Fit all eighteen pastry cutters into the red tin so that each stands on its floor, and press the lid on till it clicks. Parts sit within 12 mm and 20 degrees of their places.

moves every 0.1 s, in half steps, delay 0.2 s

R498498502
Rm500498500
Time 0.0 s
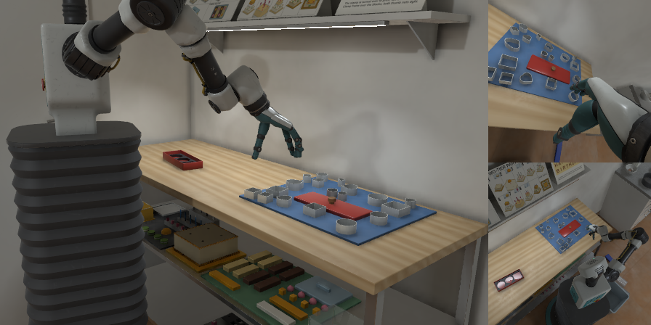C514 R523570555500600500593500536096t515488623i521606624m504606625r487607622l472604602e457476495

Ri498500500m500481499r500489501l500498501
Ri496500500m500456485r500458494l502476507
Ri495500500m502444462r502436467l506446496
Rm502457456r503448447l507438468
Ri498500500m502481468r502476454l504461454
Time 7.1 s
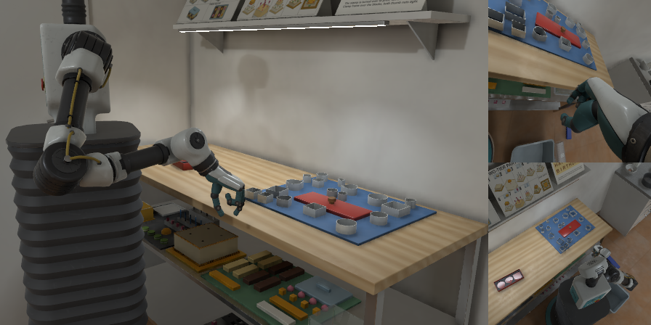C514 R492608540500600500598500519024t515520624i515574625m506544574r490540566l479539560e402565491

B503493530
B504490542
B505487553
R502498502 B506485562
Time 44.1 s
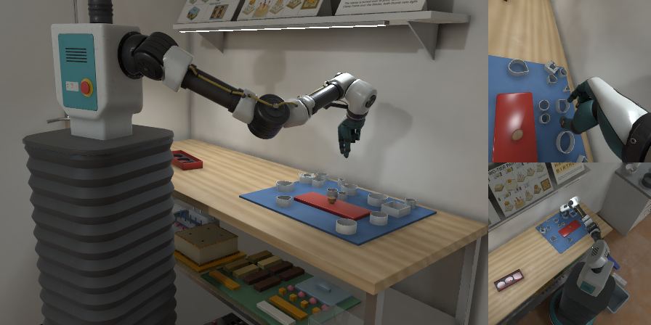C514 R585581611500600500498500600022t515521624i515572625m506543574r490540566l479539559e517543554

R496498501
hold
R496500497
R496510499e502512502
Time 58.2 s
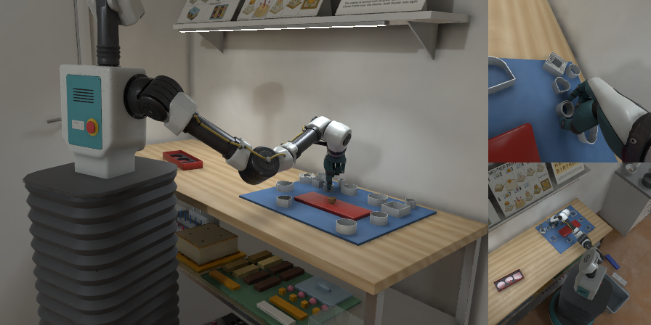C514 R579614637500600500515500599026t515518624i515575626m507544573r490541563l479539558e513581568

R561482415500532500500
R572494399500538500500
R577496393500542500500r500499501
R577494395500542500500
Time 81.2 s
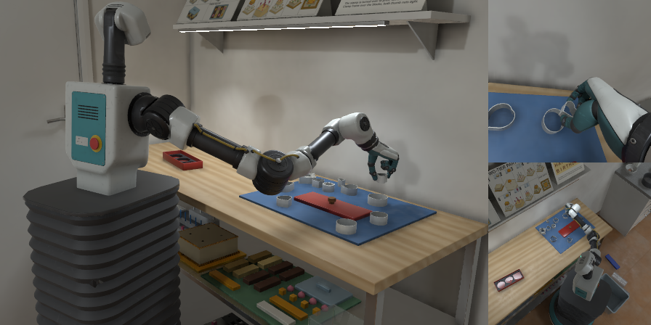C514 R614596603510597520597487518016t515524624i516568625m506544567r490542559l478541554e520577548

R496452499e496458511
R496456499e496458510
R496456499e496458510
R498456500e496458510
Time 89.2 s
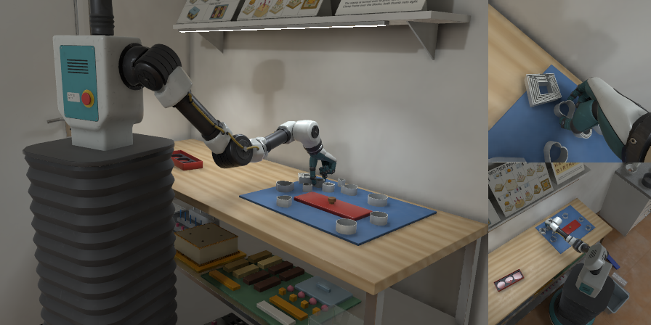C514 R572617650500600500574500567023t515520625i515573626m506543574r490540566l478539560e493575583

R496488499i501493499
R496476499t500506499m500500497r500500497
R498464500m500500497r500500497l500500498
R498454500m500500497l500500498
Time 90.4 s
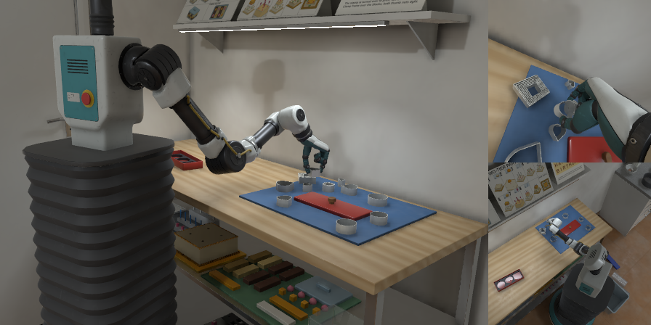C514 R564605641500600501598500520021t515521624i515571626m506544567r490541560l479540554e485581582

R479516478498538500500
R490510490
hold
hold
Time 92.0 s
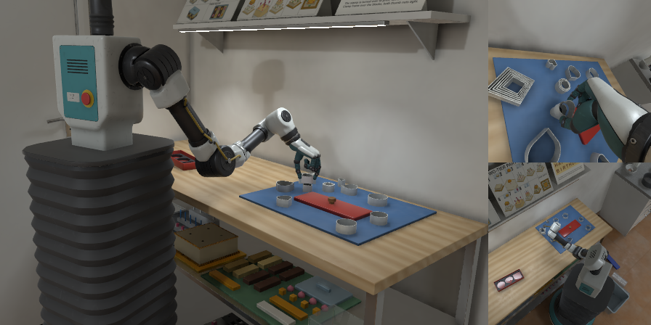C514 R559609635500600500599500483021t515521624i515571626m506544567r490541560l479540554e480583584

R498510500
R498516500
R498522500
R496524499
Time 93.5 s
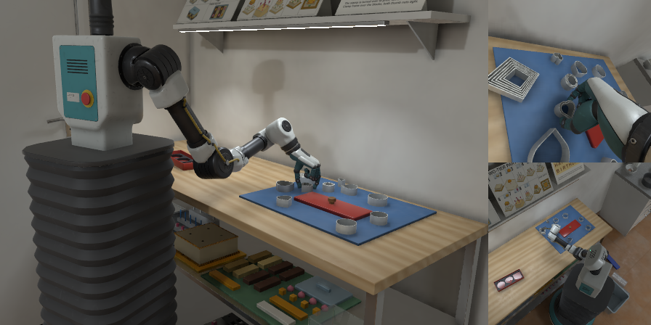C514 R560617635500600500599500485025t515519624i515573626m506544567r490541560l479540554e479584583

Rt500499500m500499504r500500502l500500502
Rm500499505r500499504l500500503
R498484500m500500505r500500504
R498464500m500500504r500500504
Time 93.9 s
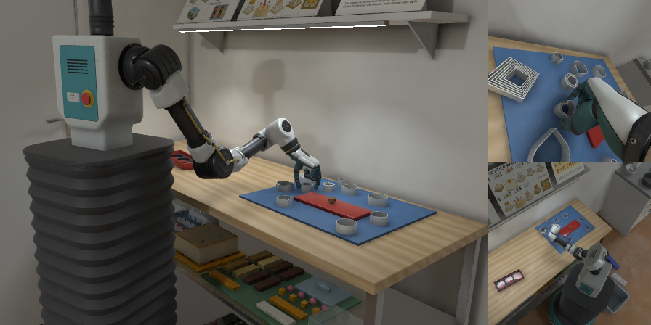C514 R559617635500600500599500485028t515517624i515577626m506543570r490540562l478540556e479584583

R504452489500490500500t500493500i500507500r500500502l500500502
R516454468500472500500r500500502
R530466440500454500500
R542482418500438500500l501499501
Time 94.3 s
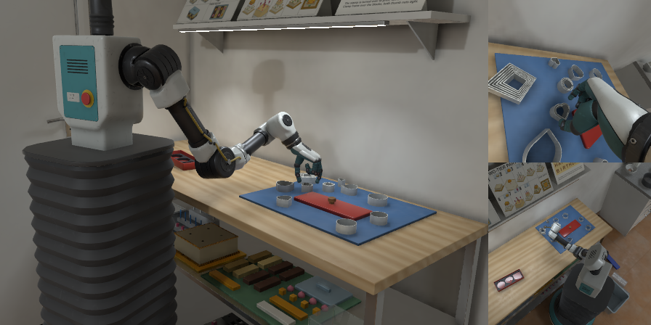C514 R561610633500600500600500494036t515512624i515582626m506543574r490540565l478540558e482584578

R550492407500430500500
R551496405500432500500
R549496405502434500500
R549496403502440500500
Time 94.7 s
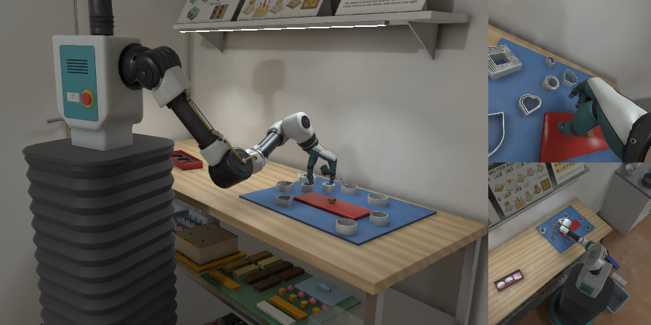C514 R572608614500600499592500539039t515510624i515584626m506543574r491540566l479539559e496576546

R551494405502448500500
R553494405502454500500
R555494406502462500500
R555494406500468500500
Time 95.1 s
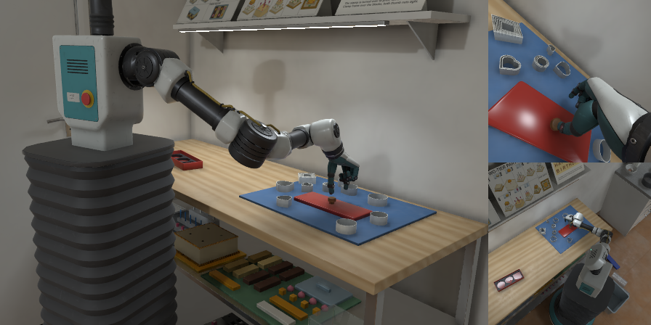C514 R582608595500600500570500572039t515510624i515584626m506543574r491540566l479539559e508549521

R555494404500472500500
R556494398500476500500
R551500403500482500500
R540514422500488500500
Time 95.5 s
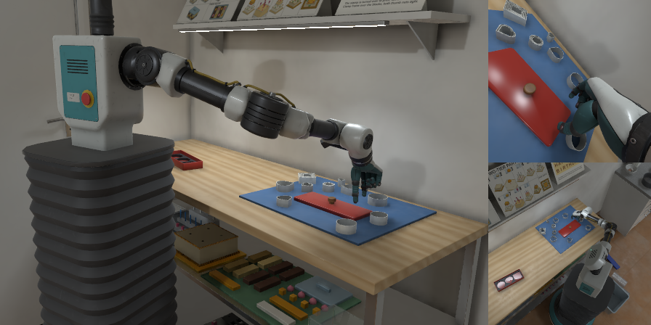C514 R595608574500600500553500585039t515510624i515584626m506543574r491540566l479539559e513537520

R523520449500492500500
R506512479
hold
hold
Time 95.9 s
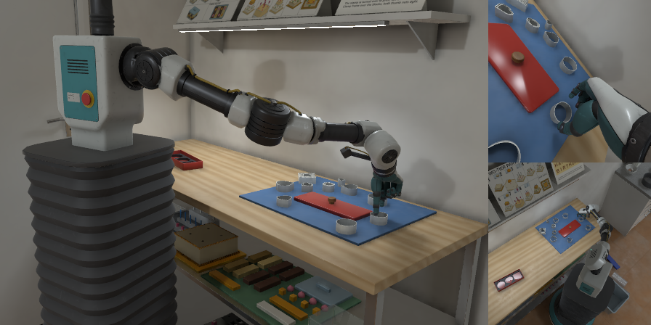C514 R602611563500600501548500588039t515510624i515584626m506543574r491540566l479539559e515543528

hold
hold
hold
R494494501
hold
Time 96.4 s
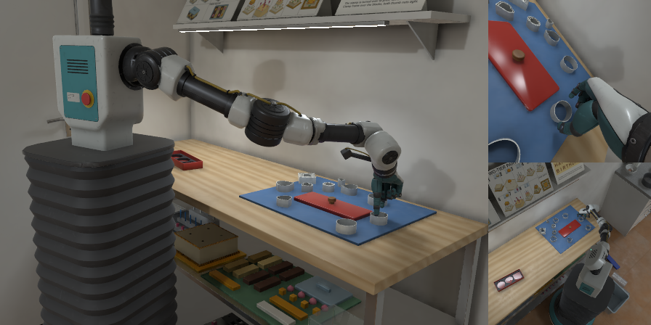C514 R601611562500600500548500588039t515510624i515584626m506543574r491540566l479539559e515543528

hold
hold
R494504501
R494514499
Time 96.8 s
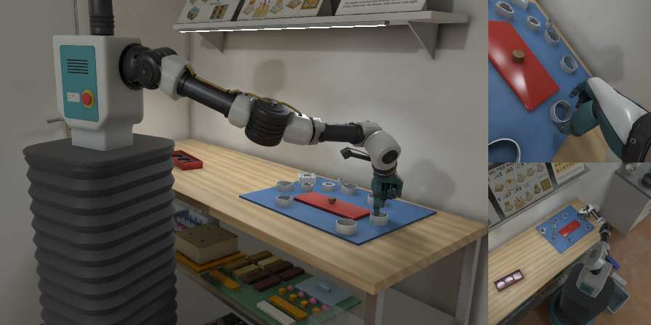C514 R601611562500600500548500588039t515510624i515584626m506543574r491540566l479539559e515543528

R494524501
R494524501t500506500i500496500
R493514503
R494502501500500500500
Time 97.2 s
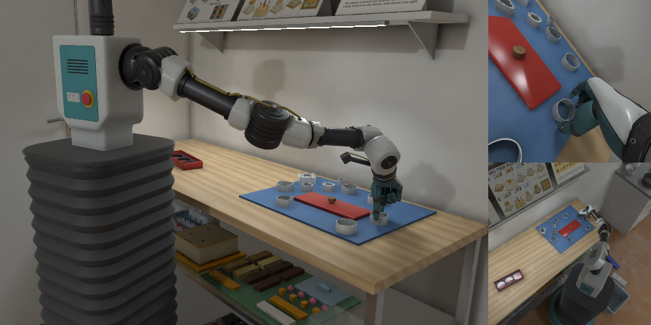C514 R601616562500600500548500588038t515510624i515583626m506543574r491540566l479539559e515546531

Rt501504500i500495500
Rt500499500i500499500
Rt500503500i500495499m500500499r500500499l500500499
R496492501t500505499i500494499m500500497r500500497l500500497
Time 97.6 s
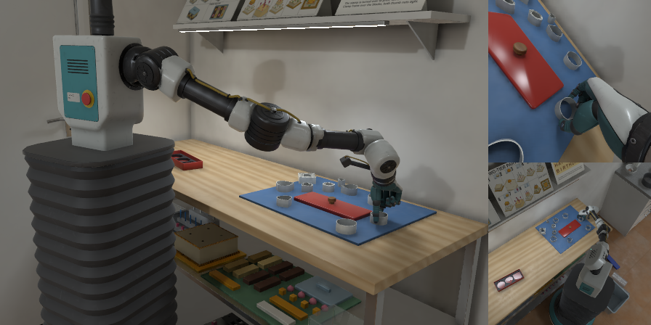C514 R601617562500600500548500588030t515516624i515578626m506543574r491540566l479539559e515547532

R496482501t500506499i500494499
R494468499t501506499i501494499m500500497r500500497
R494456499t500506500m500500497r499500497l500500498
R493452503m500500497l500501498
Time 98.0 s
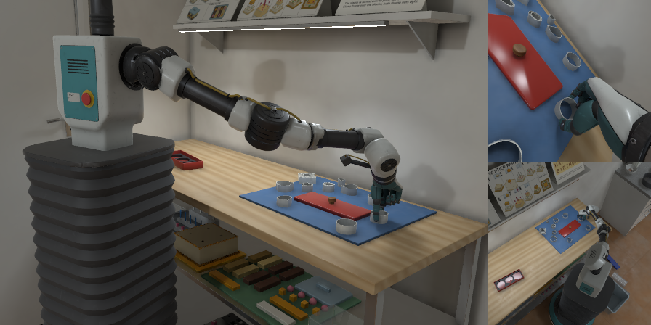C514 R601614563500600500548500588029t515516624i515576625m506544571r491540563l479539557e515545530

R487454528i500495500m500500497r500500497
R475462561
R464476601
R456490628m500501499r500501499l500500499
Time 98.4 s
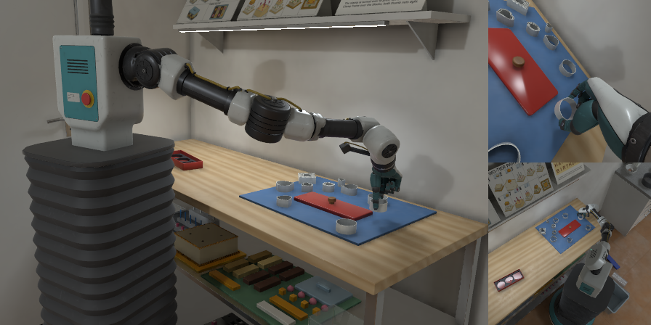C514 R599606568500600500548500588029t515517625i515577625m507544567r490540560l478540555e514540524

R453496644
R453496646
R455496646
R455496645
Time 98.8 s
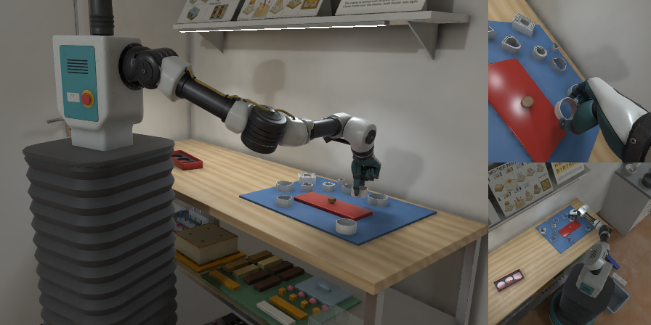C514 R590605596500600500548500588029t515517625i515577626m506544566r490541559l478540554e512552532

R455496643
R456498637
R462508613
R472516582
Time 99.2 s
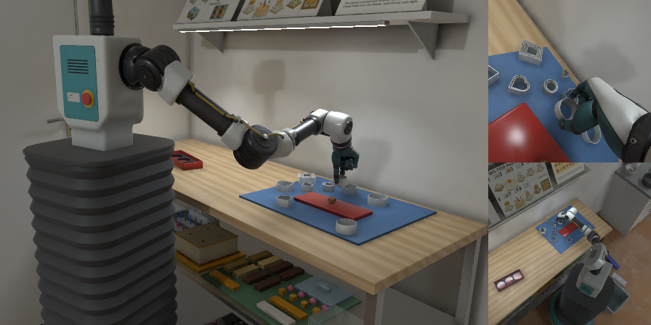C514 R581605626499600500548500588029t515517625i515577626m506544566r490541559l478540554e507567558

R483514542
hold
R498496498
hold
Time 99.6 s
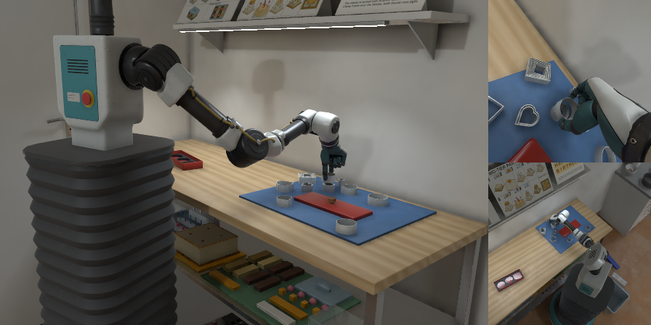C514 R578608637500600500548500588029t515517625i515577626m506544566r490541559l478540554e503570569

hold
hold
hold
R498498500
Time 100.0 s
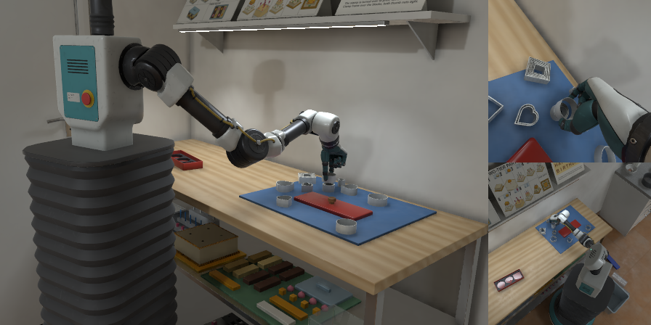C514 R578608637500600500548500588029t515517625i515577626m506544566r490541559l478540554e503569569

R498498498
hold
hold
R496500499
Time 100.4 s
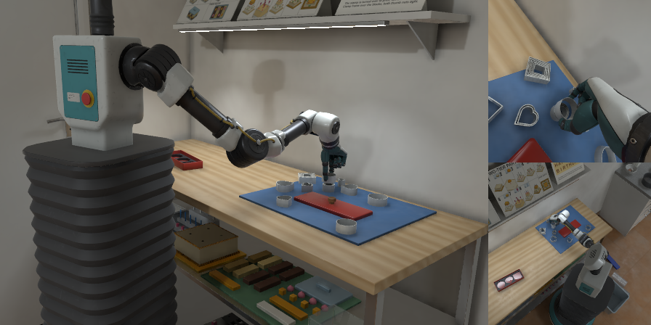C514 R578608637500600500548500588029t515517625i515577626m506544566r490541559l478540554e504569569

R496506501
R496512501
R496516499
R496520499
R496522499
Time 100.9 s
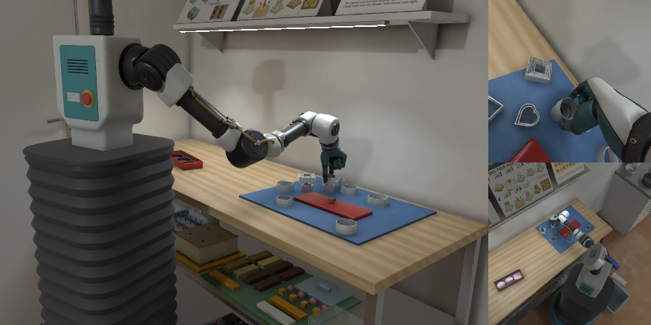C514 R578611637500600500548500588029t515517625i515577626m506544566r490541559l478540554e503570570

R498522500
R498518500
R498508500500500498500
R496500499
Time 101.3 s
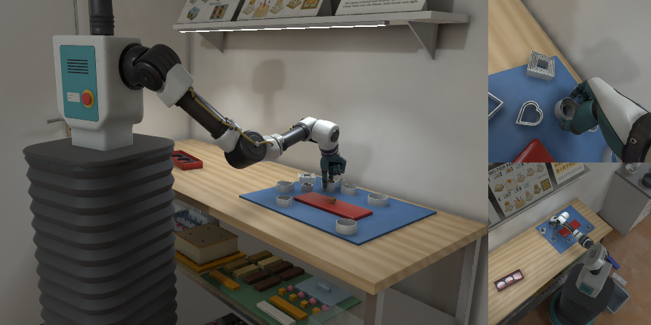C514 R578616637500600500548500588029t515517625i515577626m506544566r490541559l478540554e502571571

hold
hold
hold
Rt500503500i501497500
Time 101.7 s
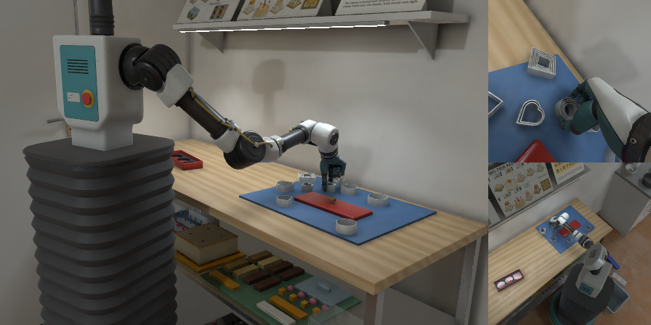C514 R578617637500600500548500588029t515517625i515577626m506544566r490541559l478540554e502571570

Rt499500500i500499500
Rt500498500i500502500
Rt500496500i500504500
Rt500495500i500505500
Rm500500501r500500501l500500501
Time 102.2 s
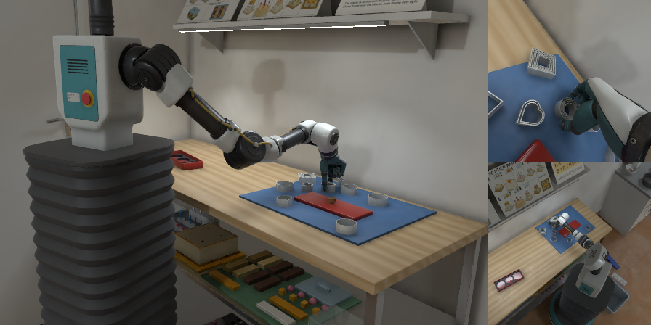C514 R578617637500600500548500588032t514515625i515579626m506544566r490541559l478540554e502571570

Rm500499504r500499503l501499502
Rt501500500m500499505r500498503l501498503
R498484500m500500505r500498503l501498503
R498466500m500500504r500500502l500500502
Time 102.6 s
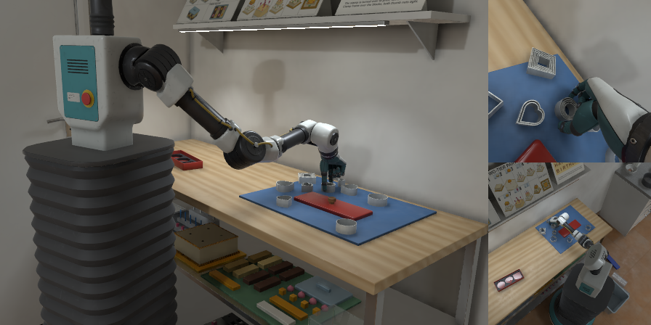C514 R578617637500600500548500588037t514511625i515582626m506544570r490540562l479539556e502571570

R490452490500490500500t500503500i500497500r500501503l500501503
R472452475500474500500t500506500i500494500m500500499r500502500l500501500
R449466457500452500500t500502500i500497500m500500501r500501502l500500502
R429482439500432500500t500498500i500502500
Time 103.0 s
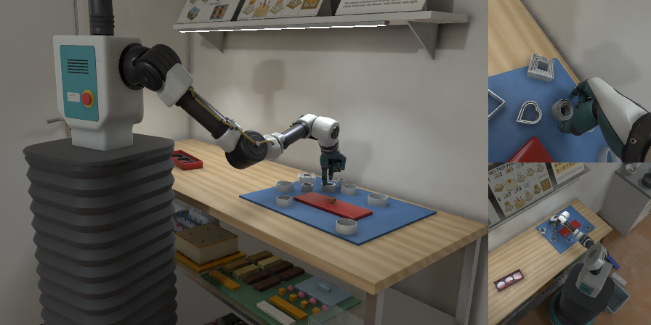C514 R576610635501600500541500591033t515514625i515580626m506544573r491540564l479539559e503570565

R417494427500418502500
R414496422500412502500
R412496422500410502500
R411496424500412502500
